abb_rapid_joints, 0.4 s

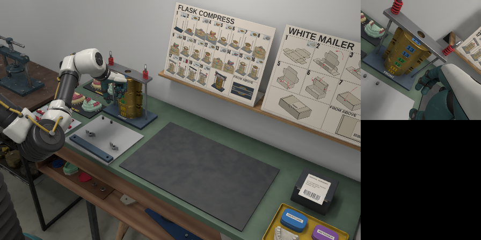R joints 1 44 114 25 -77 34, 444 -422 202, 0 0 -100, 95 -31 0, 34, tips 15 22 124, 24 72 125, 7 71 126, -10 40 66, -22 39 60. Torso joints 452. Base. Camera -558 -965 934, 78 22 -59, 30 -95 5
MoveAbsJ [0.5,43.6,114.3,25.3,-77.3,34.0], vmax, fine, tool0;
g_MoveTo 33.9;
Set_thumb [15.0,22.5,124.5];
Set_index [24.1,71.7,125.4];
Set_middle [6.6,71.1,125.6];
Set_ring [-9.9,40.3,66.3];
Set_little [-21.6,38.9,59.8];
Set_torso [451.5];
Set_base [0.0,0.0,0.0];

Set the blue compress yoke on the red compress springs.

MoveAbsJ [-17.3,36.0,119.9,11.9,-67.7,38.5], vmax, fine, tool0;
g_MoveTo 33.8;
Set_thumb [15.2,23.0,124.5];
Set_index [24.1,71.8,125.4];
Set_middle [6.5,70.6,125.6];
Set_ring [-9.9,40.5,65.5];
Set_little [-21.4,38.8,59.8];
